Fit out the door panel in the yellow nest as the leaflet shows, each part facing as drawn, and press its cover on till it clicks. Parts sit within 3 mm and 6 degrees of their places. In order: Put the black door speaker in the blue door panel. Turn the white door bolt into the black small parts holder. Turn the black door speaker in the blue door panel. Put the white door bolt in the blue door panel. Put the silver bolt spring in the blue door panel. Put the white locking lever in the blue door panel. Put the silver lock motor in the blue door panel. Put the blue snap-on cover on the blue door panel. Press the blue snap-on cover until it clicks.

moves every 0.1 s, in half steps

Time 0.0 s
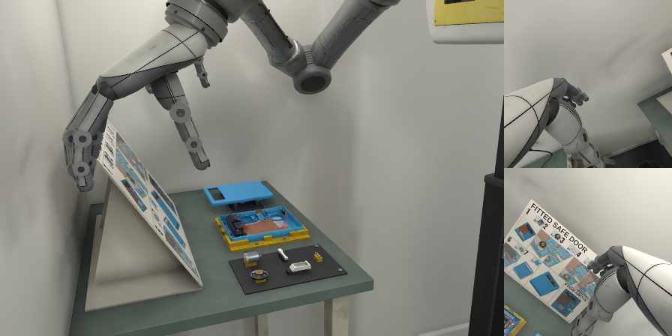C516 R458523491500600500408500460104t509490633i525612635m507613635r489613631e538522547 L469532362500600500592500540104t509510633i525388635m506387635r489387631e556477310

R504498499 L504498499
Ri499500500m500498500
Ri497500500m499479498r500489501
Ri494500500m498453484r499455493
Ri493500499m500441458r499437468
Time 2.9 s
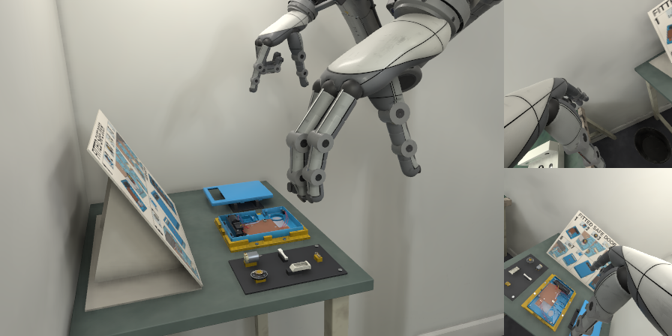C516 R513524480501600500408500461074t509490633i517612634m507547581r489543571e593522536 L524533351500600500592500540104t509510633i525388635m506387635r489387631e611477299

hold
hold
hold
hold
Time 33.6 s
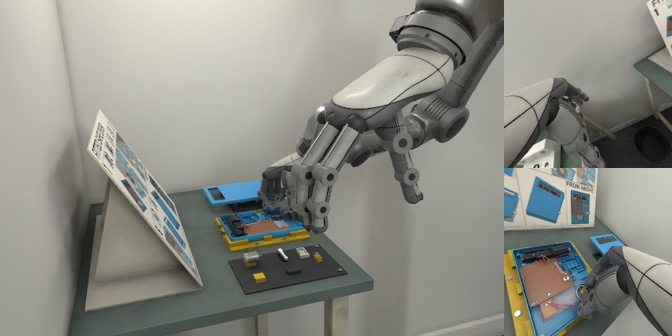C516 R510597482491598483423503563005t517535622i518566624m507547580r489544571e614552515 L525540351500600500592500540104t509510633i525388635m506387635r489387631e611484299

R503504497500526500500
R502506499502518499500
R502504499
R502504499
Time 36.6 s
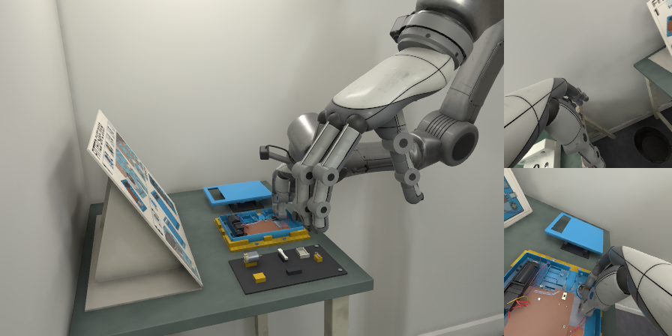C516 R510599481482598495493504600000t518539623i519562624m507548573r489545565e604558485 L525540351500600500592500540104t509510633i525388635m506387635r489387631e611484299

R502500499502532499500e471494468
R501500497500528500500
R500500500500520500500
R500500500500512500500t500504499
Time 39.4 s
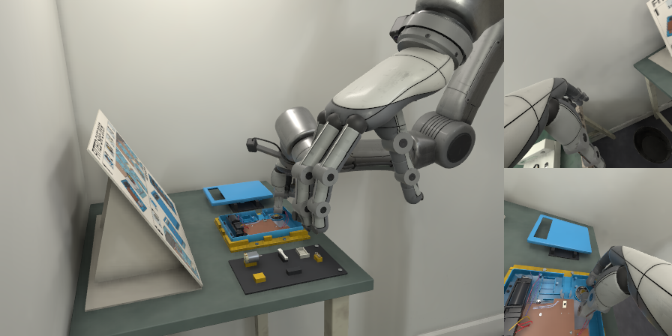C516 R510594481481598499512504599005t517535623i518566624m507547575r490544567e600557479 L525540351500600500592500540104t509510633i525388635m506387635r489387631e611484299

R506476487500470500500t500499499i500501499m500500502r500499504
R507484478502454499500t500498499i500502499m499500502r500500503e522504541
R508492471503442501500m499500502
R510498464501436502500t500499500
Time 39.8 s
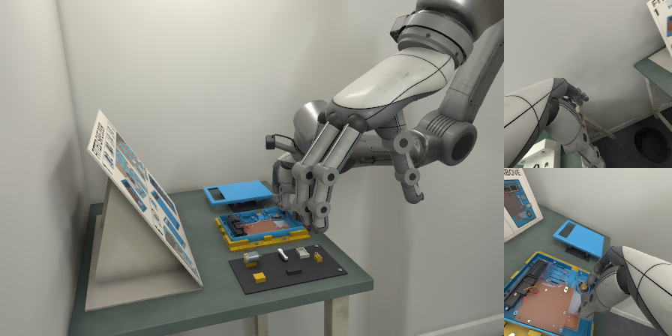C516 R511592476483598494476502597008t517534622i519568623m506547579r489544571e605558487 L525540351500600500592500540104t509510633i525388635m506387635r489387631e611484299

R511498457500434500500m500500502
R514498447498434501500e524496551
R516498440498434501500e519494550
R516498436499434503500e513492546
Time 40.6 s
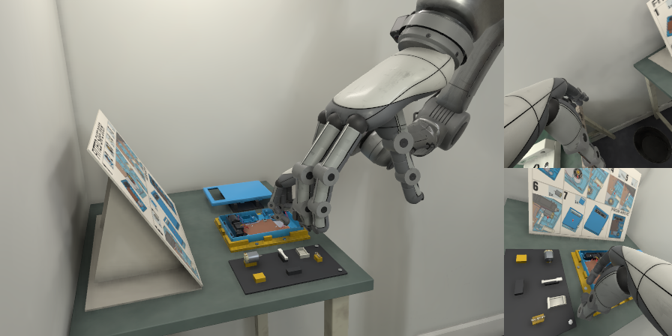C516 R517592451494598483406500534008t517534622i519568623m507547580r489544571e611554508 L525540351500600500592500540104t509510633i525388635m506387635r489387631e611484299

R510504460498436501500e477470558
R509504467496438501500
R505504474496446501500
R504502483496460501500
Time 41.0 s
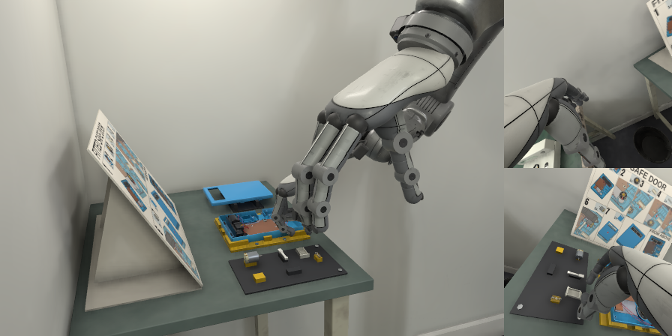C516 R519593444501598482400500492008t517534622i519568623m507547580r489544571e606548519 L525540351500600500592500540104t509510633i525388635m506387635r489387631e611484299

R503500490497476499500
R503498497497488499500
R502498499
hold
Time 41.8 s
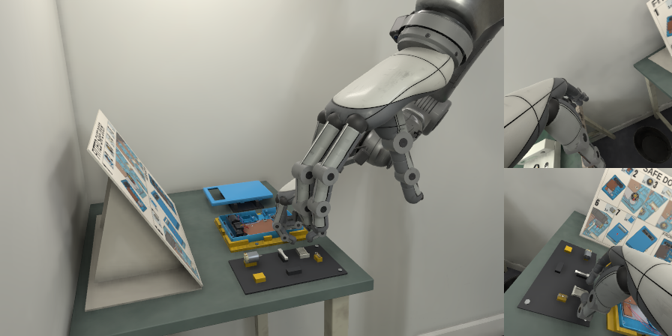C516 R519597441503598481401500488008t517534622i519568623m507547580r489544571e604547519 L525540351500600500592500540104t509510633i525388635m506387635r489387631e611484299

R504520488501506502500
R504518494
R502512499
R502508499
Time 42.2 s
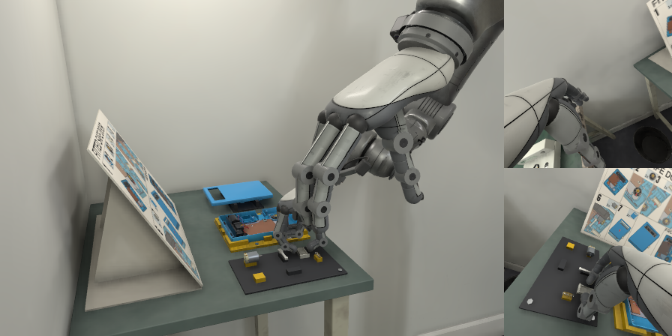C516 R519600440502598481401500489008t517534622i519568623m507547580r489544571e606549516 L525540351500600500592500540104t509510633i525388635m506387635r489387631e611484299

hold
R502500499
Rt500501500i500499500
Rt501504500i500496500
hold
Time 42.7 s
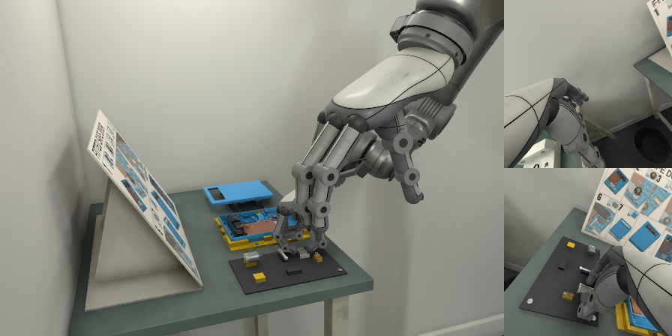C516 R519601440502598481401500489006t517535622i519567624m507547580r489544571e606550516 L525540351500600500592500540104t509510633i525388635m506387635r489387631e611484299

Rt501504500i500495500
Rt501504500i501495500
Rt500501500i500498500
Rt500502499i500498498r500500499
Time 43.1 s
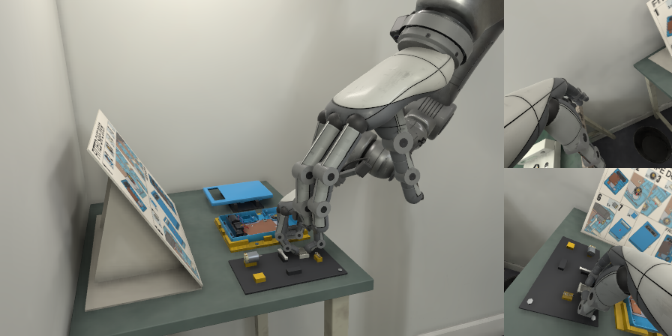C516 R519601440502598481401500489001t518538622i519564624m507547580r489544571e606550516 L525540351500600500592500540104t509510633i525388635m506387635r489387631e611484299

Rt500504498i500496497m500500497r500500497
hold
Rt500505499m500500496r500500497
Rt500505499m500500497r500500497
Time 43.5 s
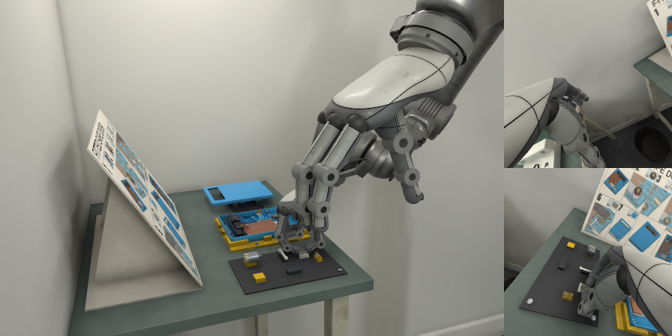C516 R519601440502598481401500489001t518538622i519564623m507547576r490544568e606550516 L525540351500600500592500540104t509510633i525388635m506387635r489387631e611484299

Rt500505499m500500497r500500497
Rm500500497r500500497
R502498499
R502492499t500504499m500500497r500501497
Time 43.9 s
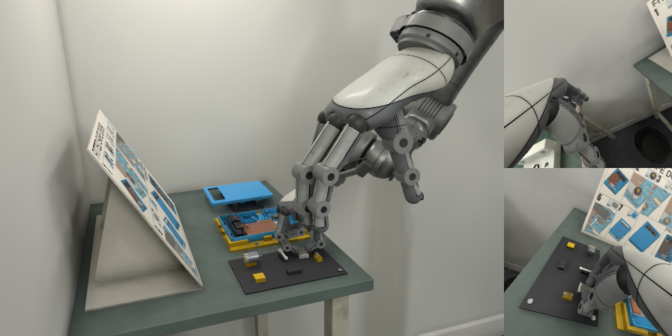C516 R519600440502598481401500489001t518538622i519564623m507547573r490544564e606550516 L525540351500600500592500540104t509510633i525388635m506387635r489387631e611484299

R503484501
R501470502
R498458507t500505498i501495499m500501498r499501499
R493456522
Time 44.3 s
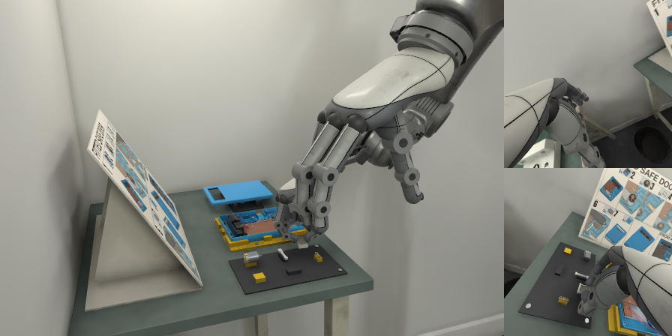C516 R519594441501598481401499489001t518538622i519564624m507547570r489545562e605548518 L525540351500600500592500540104t509510633i525388635m506387635r489387631e611484299

R486464537
R478478560499498498500e481466546
R468490579499496498500e483458556
R464496591500496500500e487454556
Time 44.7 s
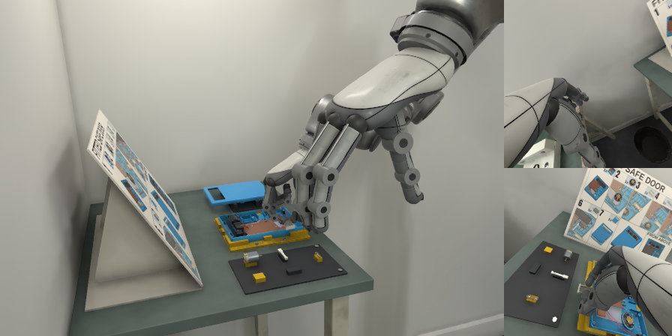C516 R513590455503598481401500488001t518538622i519564624m507548570r489546562e602542527 L525540351500600500592500540104t509510633i525388635m506387635r489387631e611484299

R462498596e489452556
R462500596500496500500e487454550
R463502593e489456543
R468506583e489462532
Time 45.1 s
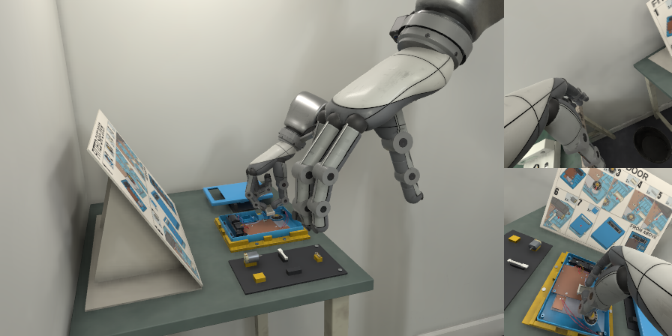C516 R504591476503598481401501485001t518538622i519564624m507548570r489546562e600531539 L525540351500600500592500540104t509510633i525388635m506387635r489387631e611484299

R475506568501498502500
R484504547
R491502527
R498500511
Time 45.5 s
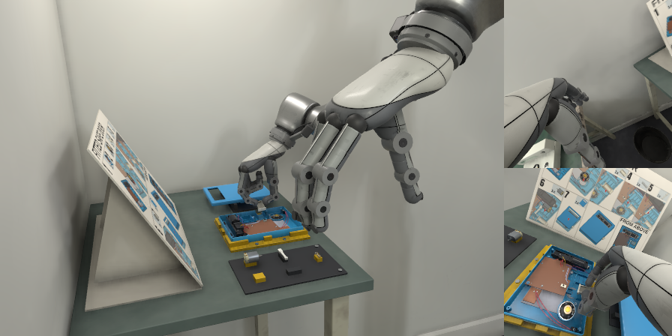C516 R500593485503598481401500484001t518538622i519564624m507548570r489546562e599526543 L525540351500600500592500540104t509510633i525388635m506387635r489387631e611484299

hold
hold
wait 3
R503496497
hold
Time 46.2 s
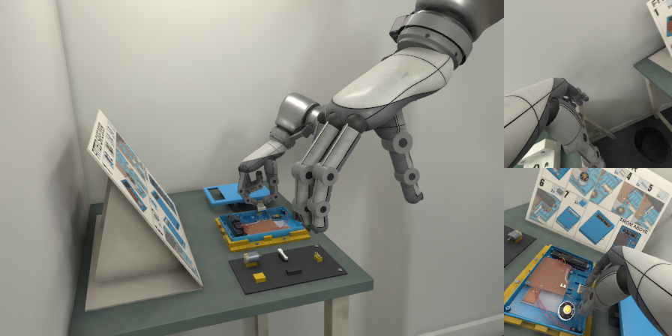C516 R500592485503598481401500484001t518538622i519564624m507548570r489546562e599526543 L525540351500600500592500540104t509510633i525388635m506387635r489387631e611484299

hold
hold
R503506497510500503500
R503514497517500504500
R502516495521500505500
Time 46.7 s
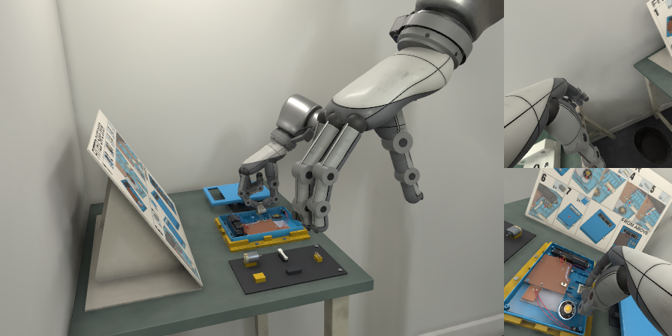C516 R500594485501599487401499484001t518539622i519564624m507548570r489546562e599528541 L525540351500600500592500540104t509510633i525388635m506387635r489387631e611484299

R502516495519500505500
R501512497512500504500
R502508499505500502500
R504506499
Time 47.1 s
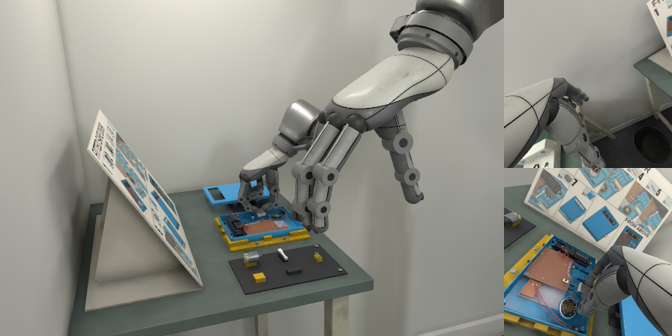C516 R500597484498600496401498484001t518538622i519563624m507548570r489546562e599532538 L525540351500600500592500540104t509510633i525388635m506387635r489387631e611484299

hold
R503504501
R501502504t500504499i500497499
Rt500501500i500499500
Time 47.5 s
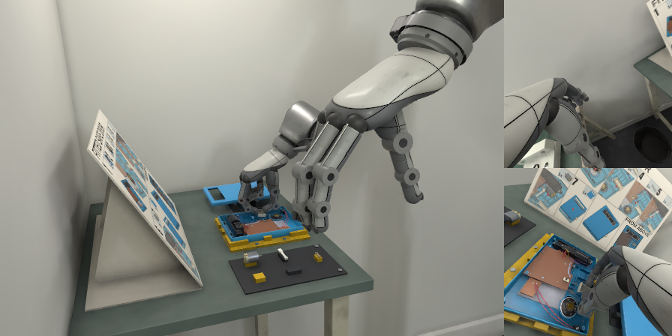C516 R500598485498600497401498484002t518538622i519563623m507548570r489546562e599532538 L525540351500600500592500540104t509510633i525388635m506387635r489387631e611484299

Rt500500499i500501500
Rt500499500
Ri500502500
Rt500498500
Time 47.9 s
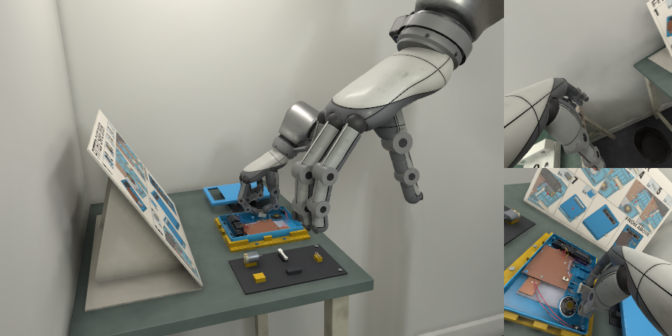C516 R500598485498600497401498484003t517537622i519564623m507548569r489546562e599532538 L525540351500600500592500540104t509510633i525388635m506387635r489387631e611484299

Ri500502500m500500502r500499501
Rt500498500m500500503r500499502
Rm500499506r500499505
Ri499501500m500500506r501499506
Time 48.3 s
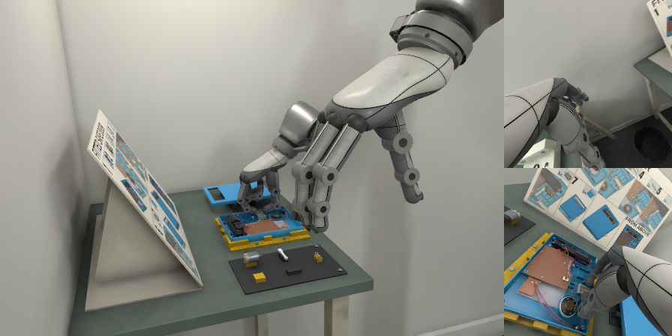C516 R500598485498600497401498484006t517535622i519566623m507547573r489545564e599532538 L525540351500600500592500540104t509510633i525388635m506387635r489387631e611484299

Rm500500506r501499506
Rm500500502r500499504
Rm500500502r500500503
Rm500500502
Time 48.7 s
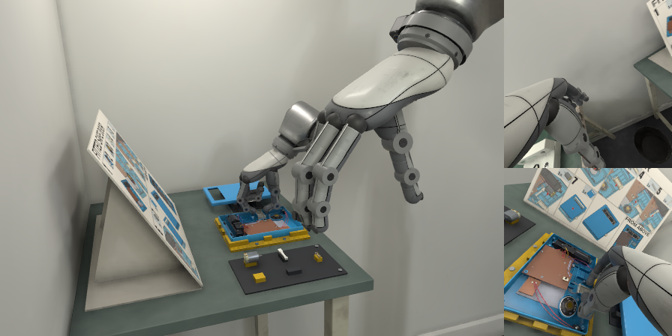C516 R500598485498600497401498484006t517535622i518567624m507547578r489543571e599532538 L525540351500600500592500540104t509510633i525388635m506387635r489387631e611484299

R502494499
R502486499m500500502
R503476497
R507470491
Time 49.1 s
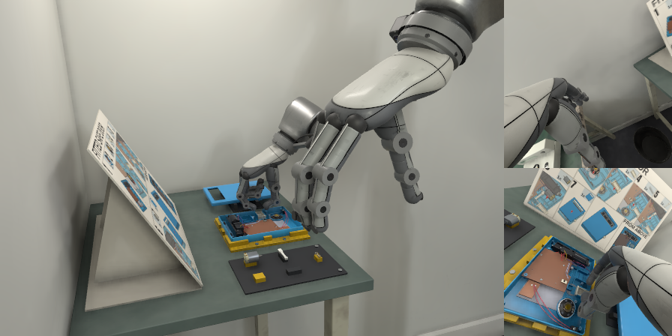C516 R500595485498600497401498484006t517535622i518567624m507547580r489544571e599531538 L525540351500600500592500540104t509510633i525388635m506387635r489387631e611484299

R515470473497500499500
R527474453t500502500i500498500
R537484430496498500500t500501500i500499500
R546492414493498498500t500504499i500497499m500500499r500500499
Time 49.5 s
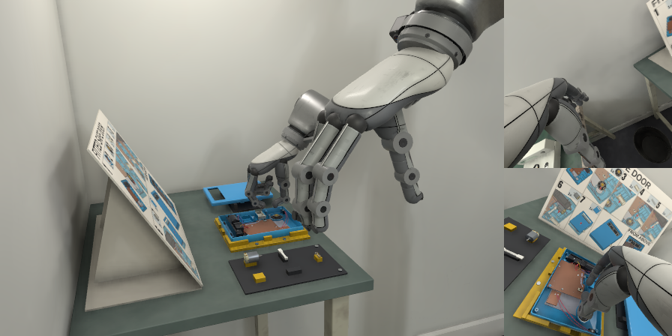C516 R506590473499600494401498484005t517536622i518566624m507547580r489544571e600533537 L525540351500600500592500540104t509510633i525388635m506387635r489387631e611484299

R550496406490498497500t500501500i500499500m499500500r500499500e504532466
R550498406488498496500t500501500
R550500406488498496500t500503499i500496499m500500499r500500499
R550502406490498495500t500501500i500498500m500500501r500501500
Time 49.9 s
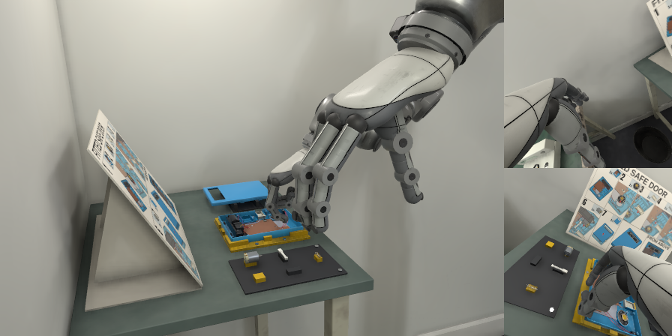C516 R517591452502599486401499483001t518538622i519564623m507546579r489543571e603541529 L525540351500600500592500540104t509510633i525388635m506387635r489387631e611484299

R547502411492498497500t500503499i500497499m500501500
R543502421493498498500t500499501i500500501m500501501r500500501
R532502443
R519502467497500499500m500500501
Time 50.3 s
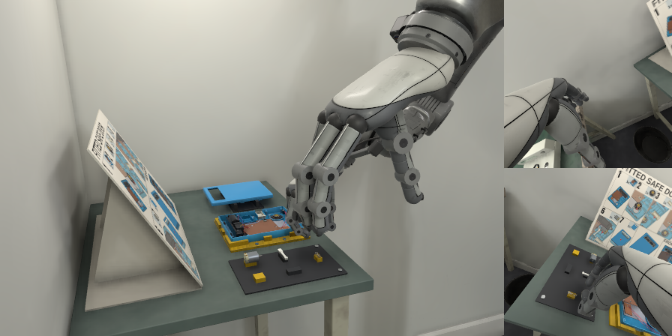C516 R525591438503598482402500482001t518538622i519564624m507547580r489544571e606548520 L525540351500600500592500540104t509510633i525388635m506387635r489387631e611484299

R509500486
hold
hold
hold
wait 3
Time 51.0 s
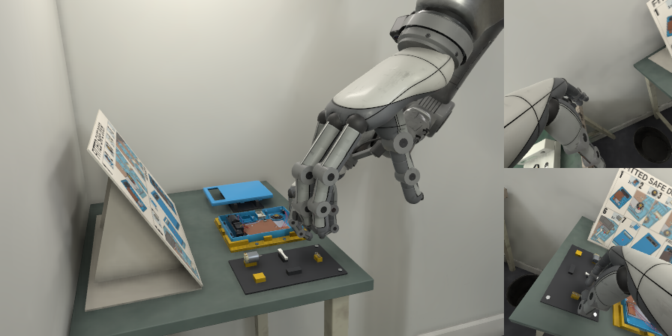C516 R525591437504598481402500482001t518538623i519564624m507547580r489544571e606548518 L525540351500600500592500540104t509510633i525388635m506387635r489387631e611484299

hold
R504512494500502500500
R506522489e501508487
R506524489501502502500e503508486
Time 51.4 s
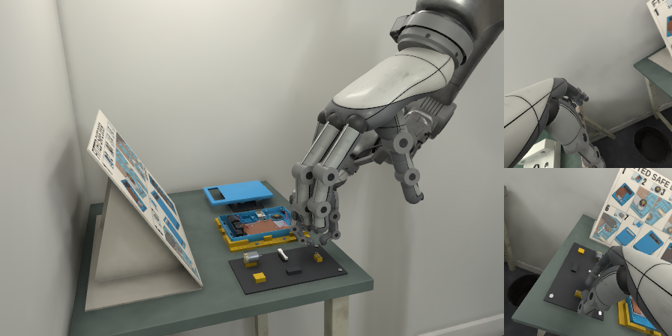C516 R526595435504598481401500483001t518538623i519564624m507547580r489544571e607549517 L525540351500600500592500540104t509510633i525388635m506387635r489387631e611484299

R503522492
R504518494500502500500
R504512499
R503508501
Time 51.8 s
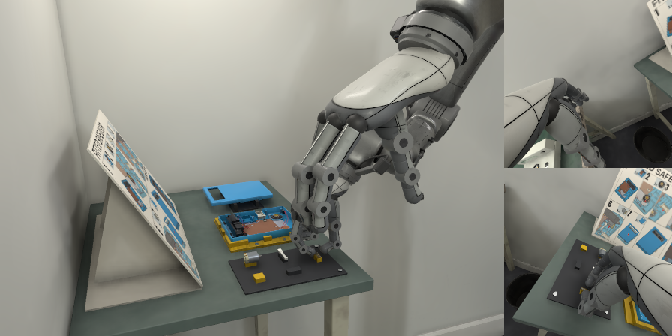C516 R526599434503598481401500484001t518538623i519564624m507547580r489544571e608551515 L525540351500600500592500540104t509510633i525388635m506387635r489387631e611484299

hold
R502500499
Rt500502500i500497500
R502498499t501505500i501494500
Rt501505500
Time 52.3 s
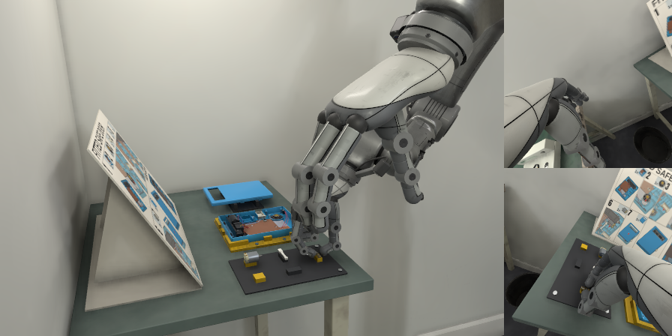C516 R526599434503598481401500484000t518540623i519562625m507547580r489544571e608551515 L525540351500600500592500540104t509510633i525388635m506387635r489387631e611484299

Rt501505500i501494499
Rt500501499i500497498
Rt500502498i500496497m500500498r500500498
Rm500500496r500500497
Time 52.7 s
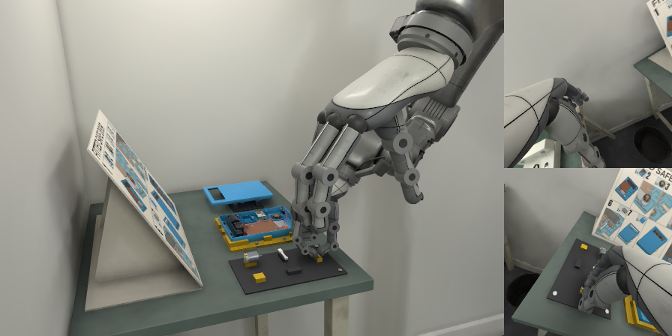C516 R526599434503598481401500484000t518543622i519560624m507547580r489544571e608551515 L525540351500600500592500540104t509510633i525388635m506387635r489387631e611484299

Rt500504499i501494497r500500497
Ri500496499m500500497r500500497
R502496499m500500497r500500497
R502492499m500500497r500500497
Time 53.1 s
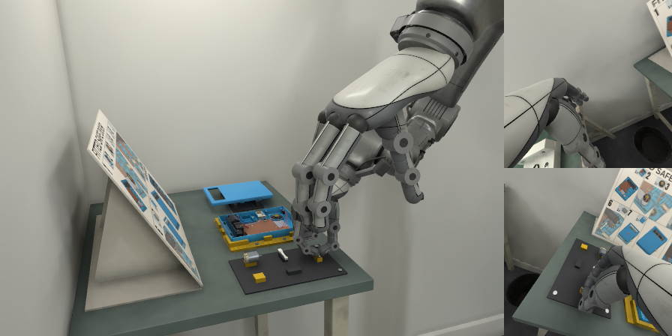C516 R526599434503598481401500484000t518543622i519558624m507547575r489544567e608551515 L525540351500600500592500540104t509510633i525388635m506387635r489387631e611484299

R500484500m500500497r500501497
R501474502
R498466507
R490464523
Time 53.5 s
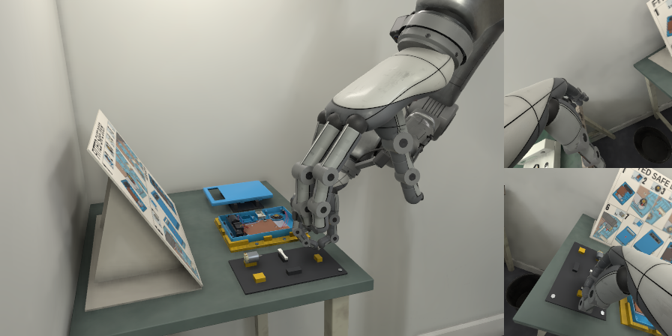C516 R526594435503598481401500484000t518543622i519558624m507547573r489545564e607550516 L525540351500600500592500540104t509510633i525388635m506387635r489387631e611484299

R480468542
R471480563
R460490580e482462554
R455496590e483456556
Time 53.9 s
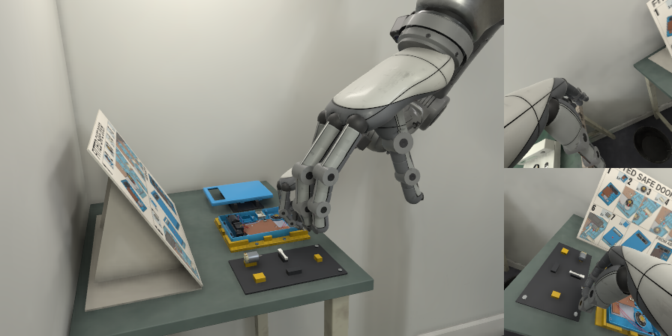C516 R519590448503598481401500484000t518543622i519558624m507547572r489545564e604544526 L525540351500600500592500540104t509510633i525388635m506387635r489387631e611485299

R454498593e485456551
R452502593e486458546
R453504591e485460540
R459506584e487464533
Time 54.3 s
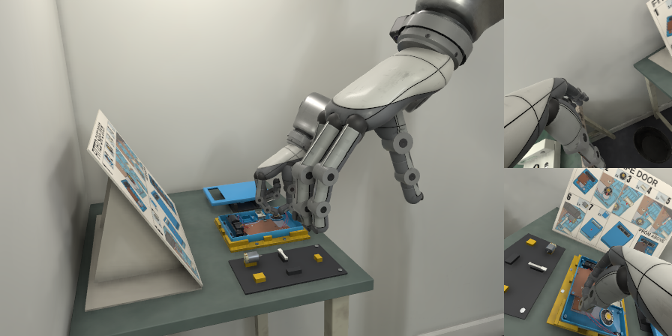C516 R508591468504598481401500484000t518543622i519558624m507547572r489545564e601534536 L525540351500600500592500540104t509510633i525388635m506387635r489387631e611484299

R467506570e488470524
R476506550
R485502529
R496500512t501505498i501497499m500501499
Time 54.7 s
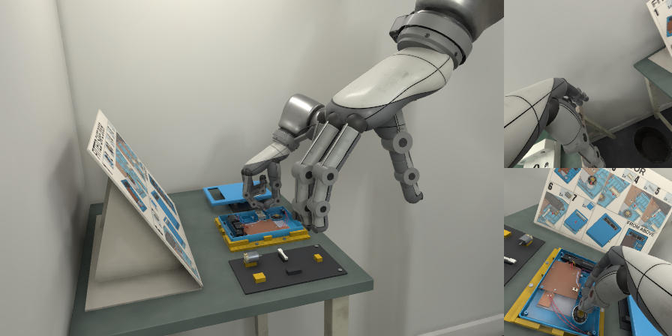C516 R502593479503598481401500484000t518543622i519558624m507547572r489545564e599529540 L525540351500600500592500540104t509510633i525388635m506387635r489387631e611484299

hold
hold
R502496499
R502498499
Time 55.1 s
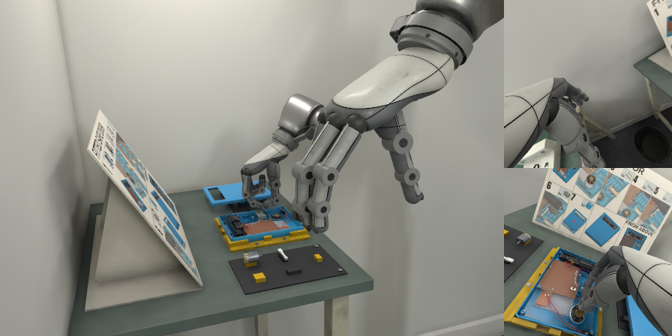C516 R501593480503598481401500484000t518543622i520558624m507548572r489545564e599529540 L525540351500600500592500540104t509510633i525388635m506387635r489387631e611484299

R502506499
R503516501
R503518501
R503514501
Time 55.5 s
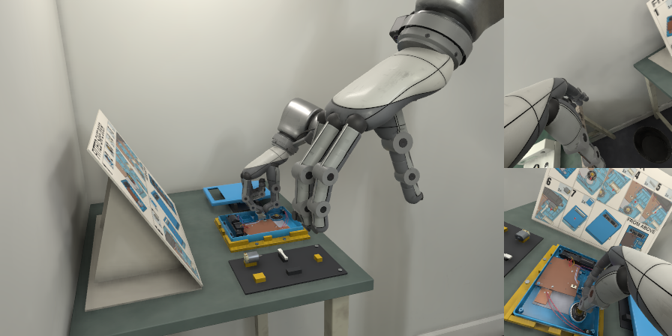C516 R501596480503598481401500484000t518543622i520558624m507548572r489545564e600530539 L525540351500600500592500540104t509510633i525388635m506387635r489387631e611484299

R502510499
R504508499
R504504499
R502502499
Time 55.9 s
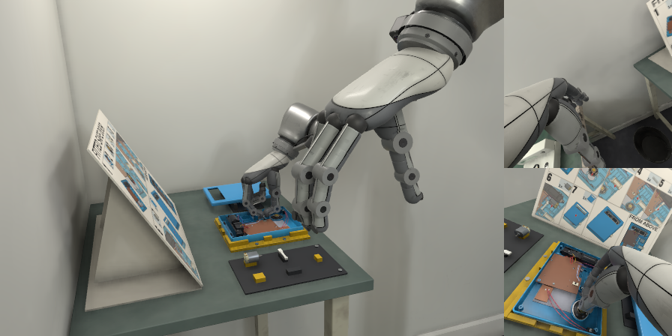C516 R502598480503598481401500484000t518543622i520558624m507548572r489545564e600531539 L525540351500600500592500540104t509510633i525388635m506387635r489387631e611484299

R503498497
R504498494t501504498i500498499
Rt500501500i500499500
Rt500499500i500501500
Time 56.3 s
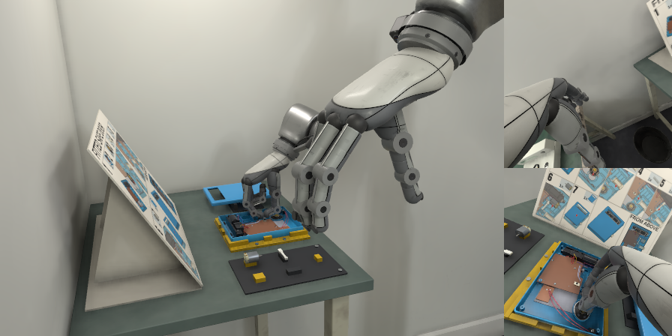C516 R502598479503598481401500484000t518543622i520558624m507548572r489545564e600532538 L525540351500600500592500540104t509510633i525388635m506387635r489387631e611484299

hold
Rt500499500i500502500
Rt500499500
Rt500497500i500504500
